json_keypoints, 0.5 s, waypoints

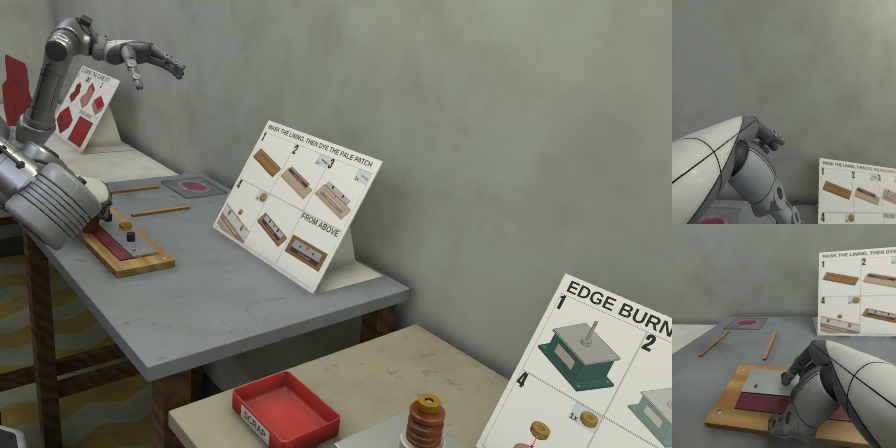R 432 -27 52, 1 60 -80, 100 -3 0, 29, tips 13 19 134, 16 82 135, 7 47 81, -11 43 71. L 639 112 347, 41 -73 -56, -91 -31 -26, 104, tips 9 10 133, 25 -112 135, 7 -113 135, -11 -113 131. Camera 199 -1450 558, 51 79 -34, 86 -51 9
{"right": {"points": [430.9, -98.3, 148.5, 408.0, -26.2, 52.2, 456.8, -27.5, 52.0], "thumb": [13.4, 19.1, 134.4], "index": [16.4, 81.5, 135.5], "middle": [6.8, 46.8, 80.6], "ring": [-10.8, 43.2, 71.2]}, "left": {"points": [590.1, 198.7, 413.2, 582.2, 92.4, 330.5, 695.2, 130.8, 362.8], "thumb": [8.8, 9.9, 133.1], "index": [24.9, -112.5, 134.8], "middle": [6.5, -112.5, 135.3], "ring": [-11.3, -113.2, 131.3]}}

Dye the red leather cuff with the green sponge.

{"right": {"points": [435.6, -128.4, 163.5, 411.8, -55.9, 67.5, 462.2, -57.3, 67.2], "thumb": [13.9, 19.3, 134.4], "index": [16.4, 82.9, 135.5], "middle": [5.6, 46.7, 80.9], "ring": [-10.5, 43.1, 71.2]}, "left": {"points": [590.2, 198.8, 413.0, 582.4, 92.5, 330.3, 695.4, 130.9, 362.7]}}
